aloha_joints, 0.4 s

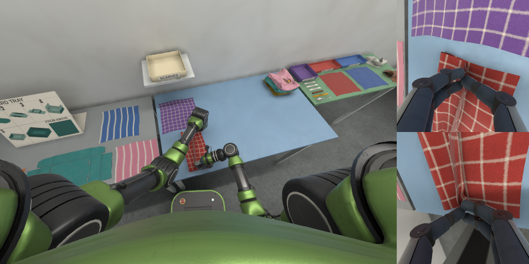R joints -8 -17 104 68 -88 89, 315 -17 795, -9 47 -88, 8 -88 -47, 0, tips 0 -5 142, 12 6 145, -12 6 145. L joints -29 22 69 2 -79 131, 550 24 794, 0 52 -86, 26 -83 -50, 0, tips 0 6 142, 12 -6 145, -12 -7 145. Torso joints 646. Base. Camera 98 -4 1633, 48 -2 -88, -4 -100 0
[-0.513, 0.376, 1.212, 0.037, -1.373, 2.290, 0.00, 0.000, 0.006, 0.142, 0.012, -0.006, 0.145, -0.012, -0.007, 0.145, -0.148, -0.304, 1.807, 1.192, -1.534, 1.558, 0.00, 0.000, -0.005, 0.142, 0.012, 0.006, 0.145, -0.012, 0.006, 0.145, 0.646, 0.000, 0.000, 0.000]

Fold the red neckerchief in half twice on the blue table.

[-0.521, 0.389, 1.183, 0.027, -1.360, 2.297, 0.00, 0.000, -0.010, 0.134, 0.012, 0.007, 0.139, -0.012, 0.007, 0.138, -0.130, -0.302, 1.791, 1.200, -1.546, 1.536, 0.00, 0.000, 0.002, 0.139, 0.012, -0.002, 0.142, -0.012, -0.002, 0.142, 0.646, 0.000, 0.000, 0.000]
